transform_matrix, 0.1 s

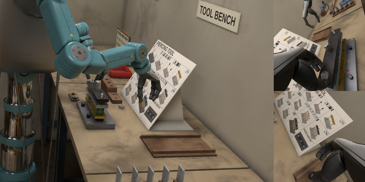R 420 -327 994, 0 0 -100, 97 26 0, 44, tips 15 18 125, 24 77 125, 7 77 125. L 324 7 973, 0 -1 -100, -58 82 -1, 31, tips 15 -23 124, 24 -68 125, 6 -69 125. Base. Camera -370 -1679 1520, 46 83 -31, 89 -44 12
right matrix: -0.256 0.967 -0.002 0.420 0.967 0.256 -0.001 -0.327 -0.001 -0.002 -1.000 0.994; gripper: 0.044; thumb: 0.015 0.018 0.125; index: 0.024 0.077 0.125; middle: 0.007 0.077 0.125
left matrix: -0.816 -0.578 0.003 0.324 -0.578 0.816 -0.006 0.007 0.001 -0.007 -1.000 0.973; gripper: 0.031; thumb: 0.015 -0.023 0.124; index: 0.024 -0.068 0.125; middle: 0.006 -0.069 0.125
base: 0.000 0.000 0.000

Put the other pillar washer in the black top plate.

right matrix: -0.254 0.967 -0.001 0.420 0.967 0.254 -0.003 -0.327 -0.003 -0.002 -1.000 0.994; gripper: 0.045; thumb: 0.016 0.017 0.125; index: 0.023 0.077 0.125
left matrix: -0.826 -0.564 0.003 0.324 -0.564 0.826 -0.006 0.011 0.001 -0.007 -1.000 0.987; gripper: 0.037; thumb: 0.015 -0.020 0.124; index: 0.024 -0.074 0.125; middle: 0.006 -0.073 0.125
